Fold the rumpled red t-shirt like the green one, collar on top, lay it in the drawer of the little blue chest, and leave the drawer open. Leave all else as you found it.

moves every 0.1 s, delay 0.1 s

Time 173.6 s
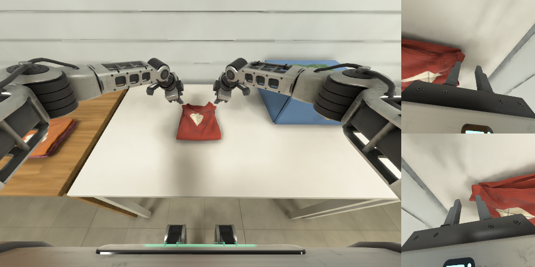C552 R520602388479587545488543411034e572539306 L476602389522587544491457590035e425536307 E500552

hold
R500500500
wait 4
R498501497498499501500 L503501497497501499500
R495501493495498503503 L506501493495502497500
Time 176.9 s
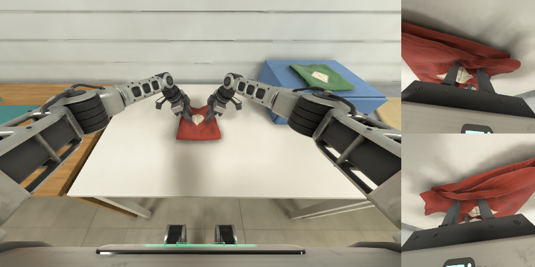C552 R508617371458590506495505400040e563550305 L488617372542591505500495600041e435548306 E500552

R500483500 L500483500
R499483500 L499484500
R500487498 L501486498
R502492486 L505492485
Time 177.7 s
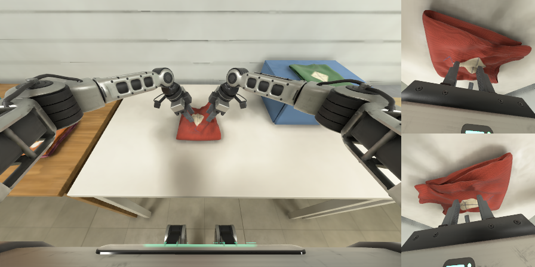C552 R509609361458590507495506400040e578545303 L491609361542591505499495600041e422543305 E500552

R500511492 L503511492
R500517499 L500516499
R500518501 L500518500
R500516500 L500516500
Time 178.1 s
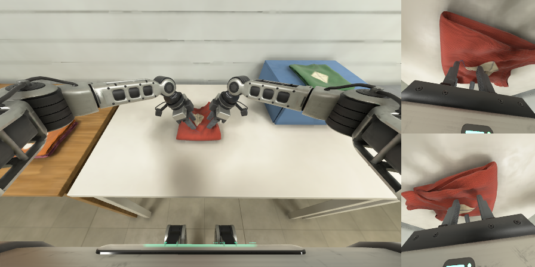C552 R509613356458591506496505400040e581547302 L493613355542591505499495600041e419544304 E500552

R500513500 L500513500
R500508500 L500507501
L500503500
hold
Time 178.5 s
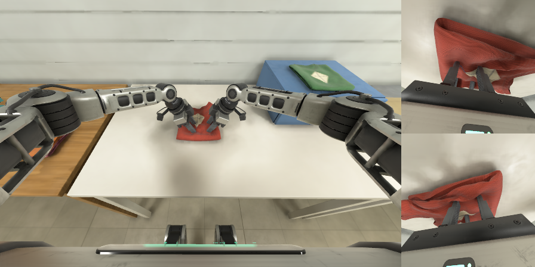C552 R509619356458591506496505400040e580550301 L493618355542591505500495600041e421547303 E500552

R501498500 L499498500
R503487500 L497488500
R506476500 L494476500
R507471500 L493471500e488481500
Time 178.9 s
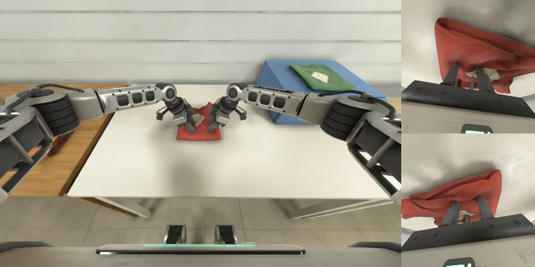C552 R510616356458591506496505400040e581549301 L492616355542591505500495600041e420546303 E500552

R507473500e511483500 L493473500
R504483500e506488500 L496483500
L499494500
hold
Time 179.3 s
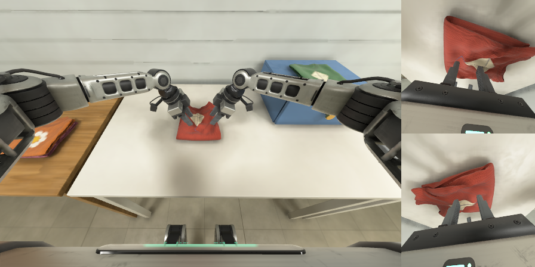C552 R513605356458591506496505400040e585543301 L489606355542591505499495600041e416539303 E500552

R500501500
hold
R500499500e501501500 L500499500e499503500
Re502503500 Le498505499
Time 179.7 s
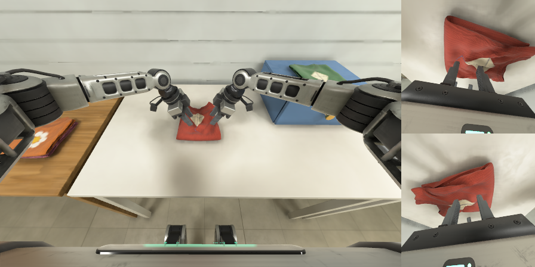C552 R512606356458591506496505400040e585543301 L489606355542591505500495600041e416539303 E500552

Re502505500 Le498506500
Re503507500 Le498506500
Re503508500 L500499500e498508500
R500499500e503509500 Le498509500
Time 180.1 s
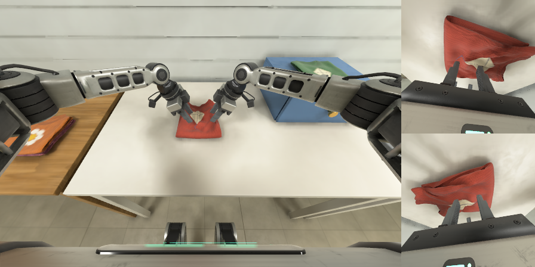C552 R512600356458591506496505400040e585540301 L489600355542591505500495600041e415537303 E500552

Re503509500 Le498509500
R500500500e502510500 L500500500e498509500
Re502509500 Le498508500
Re502508500 L500500500e499508500
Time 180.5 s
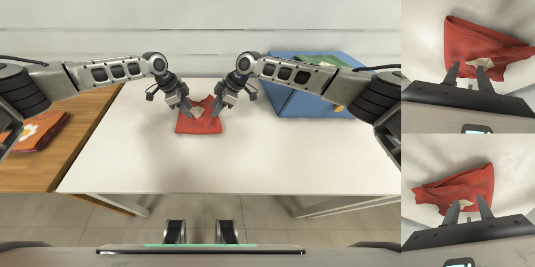C552 R512593356458591506496505400040e586537302 L489593355542591505499495600041e414534303 E500552

R500501500e501507500 Le499507500
Re501504500 L500500500e499504500
hold
hold
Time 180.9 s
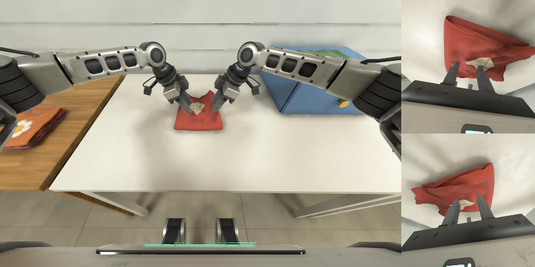C552 R512587356458591506496505400040e587534302 L489587355542591505500495600041e414530303 E500552

hold
hold
hold
R501501505500500498500 L497501506499500502500
R502502511499500495503 L494502512499500505503
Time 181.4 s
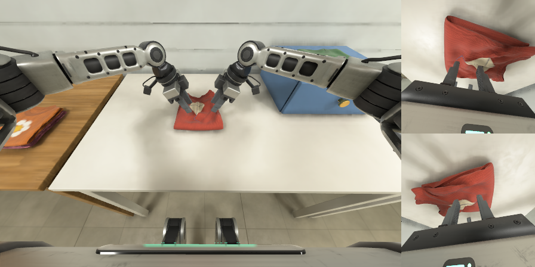C552 R512587356458591506496505400040e587534302 L489587355542591505500495600041e413531303 E500552

R502503516499500493500 L492503517499501507500
R503503518499500492500 L491503520499501508500
R504503520498499490500 L490503522499500509500
R504503522498499490500 L489503523498500510500
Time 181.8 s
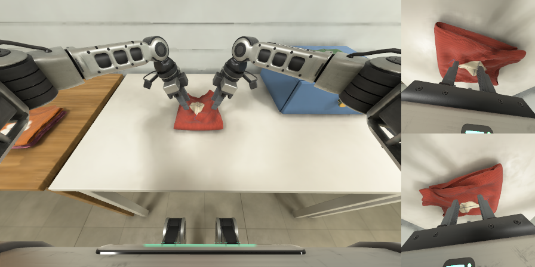C552 R514588362466594505496504400043e579533305 L486588362534594503501497600044e420530306 E500552

R504503521499500490500 L489503523498501510500
R504503519499500491503 L490504522499501509503
R503503517499500492500 L491504518499500508500
R502504513499500494500 L492505513499500506500
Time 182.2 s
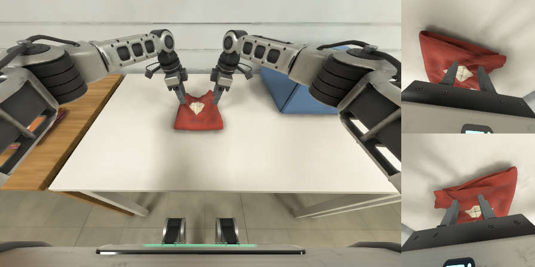C552 R515590371480598501498501400046e564531309 L482590372520598500502500600047e435530309 E500552

R502509507 L496509508500500504500
R501514502500500499500 L499514503
R501518501 L500518501
R500519501 L499519500
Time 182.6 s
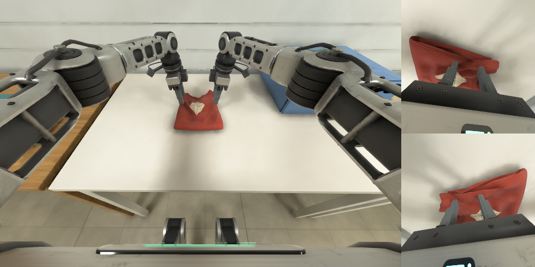C552 R516593374486599500498500400046e554533309 L480593375514599499502501600047e444532310 E500552

R500518500 L500517500
R500515500 L501514500
R500508500 L501508500
L500503500
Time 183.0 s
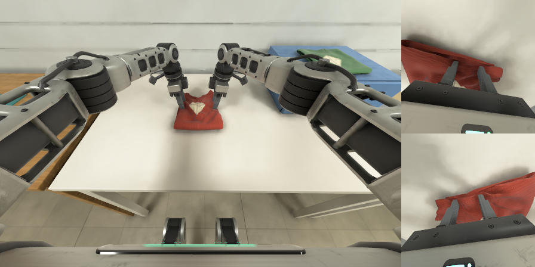C552 R516601374486599500498500400046e552537309 L480601375514599499502501600047e445536309 E500552

hold
R500501500
hold
R500500500 L499500500
R500496500 L500495500
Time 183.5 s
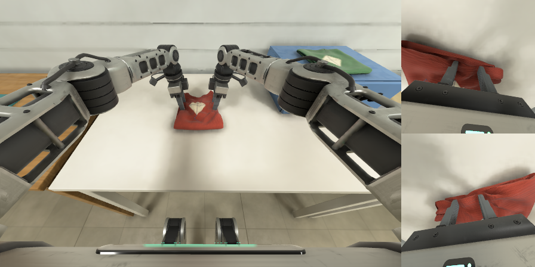C552 R516601374486599500498500400046e552537309 L480601375514599499502500600047e445536309 E500552

R500490500 L500490500
R500485500 L500485500e496489501
R500483500 L500482501e497487500
R500484500 L500484501
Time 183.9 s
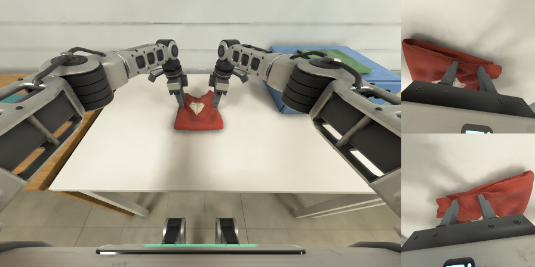C552 R516597374486599500498500400046e553535309 L480597375514599499502500600047e444534310 E500552

R500487498 L500488498
R501493489e523492499 L499493487
R503497477e539493498 L498497476
R505500466e545495496 L497499466
